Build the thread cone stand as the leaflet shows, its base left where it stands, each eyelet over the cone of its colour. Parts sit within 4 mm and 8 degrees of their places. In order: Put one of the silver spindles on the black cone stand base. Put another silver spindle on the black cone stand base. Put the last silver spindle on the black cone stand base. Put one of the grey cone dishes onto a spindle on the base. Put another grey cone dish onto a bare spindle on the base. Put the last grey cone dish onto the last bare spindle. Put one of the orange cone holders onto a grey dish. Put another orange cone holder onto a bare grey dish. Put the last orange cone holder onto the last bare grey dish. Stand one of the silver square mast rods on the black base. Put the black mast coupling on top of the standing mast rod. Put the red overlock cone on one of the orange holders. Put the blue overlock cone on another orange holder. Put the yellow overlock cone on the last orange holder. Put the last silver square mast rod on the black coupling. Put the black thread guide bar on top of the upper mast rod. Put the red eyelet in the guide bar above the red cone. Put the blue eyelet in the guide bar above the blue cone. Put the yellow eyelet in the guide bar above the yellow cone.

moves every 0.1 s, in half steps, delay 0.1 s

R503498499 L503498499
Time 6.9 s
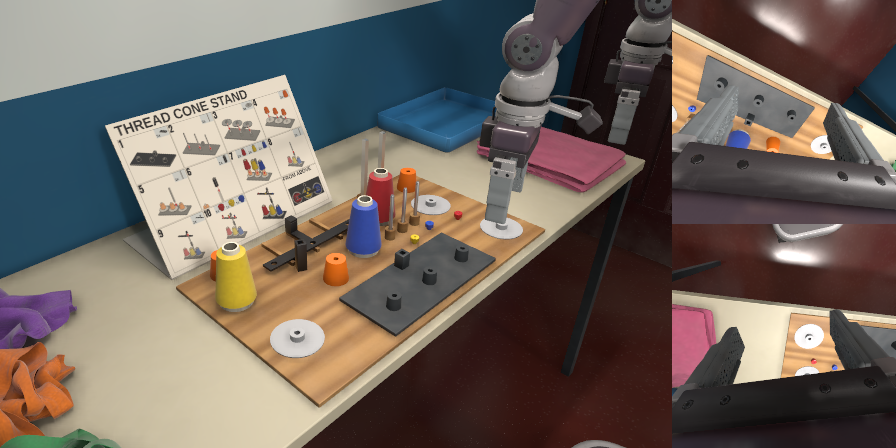C532 R628602496500600500453500412094e654482484 L559604433499600500454500411094e594490414

B502502498
B508508493
B517516487
R495500497 B526524480
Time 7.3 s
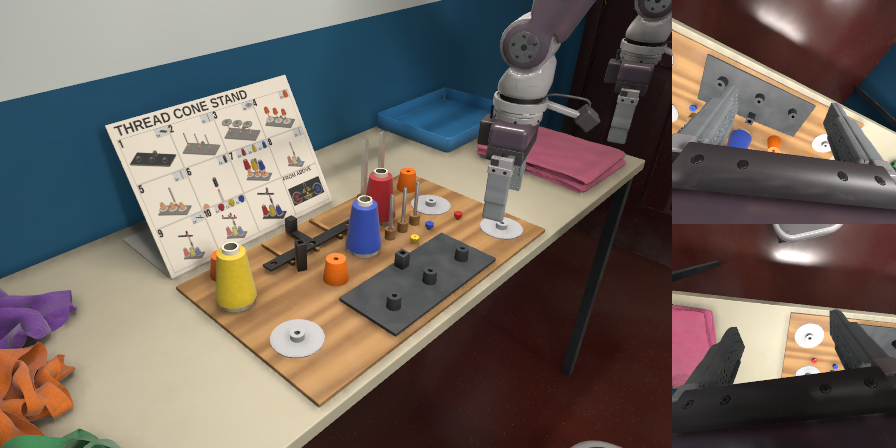C532 R626602496499600500451500413094e651482483 L556604434499600500452499412094e589490414

B534531474
B540536468
B545540465
B548542463
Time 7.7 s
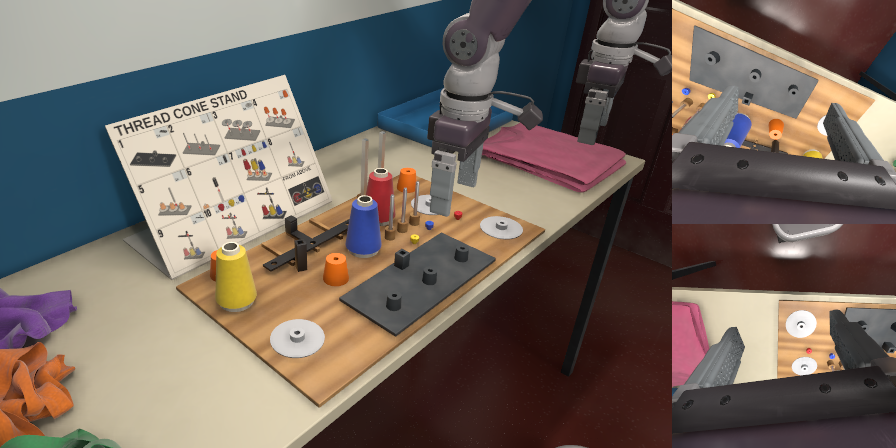C532 R610602495500600500444500417094e635482480 L535604439499600500445500417094e567490417

B550544461
B549544461
B547542463
B545540465
